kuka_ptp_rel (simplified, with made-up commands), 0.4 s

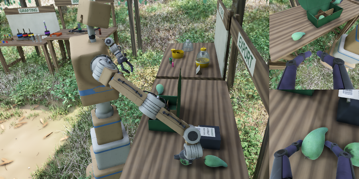R joints 58 54 -107 26 -46 62 96, 344 -526 31, 18 54 -82, 95 -32 -1, 62, tips 0 -40 146, 0 39 147. L joints -31 63 31 120 -67 13 133, 288 341 183, 33 -64 -69, -88 -47 0, 14, tips 0 15 146, 0 -15 147. Torso joints 584. Base. Camera -62 -1249 921, 20 85 -49, 96 -28 -9

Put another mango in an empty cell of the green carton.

R: GRIP(41.1)
R: SET_thumb({thumb_x 0.0, thumb_y 8.8, thumb_z -1.8})
R: SET_index({index_x 0.0, index_y -13.1, index_z -2.8})
L: GRIP(13.9)
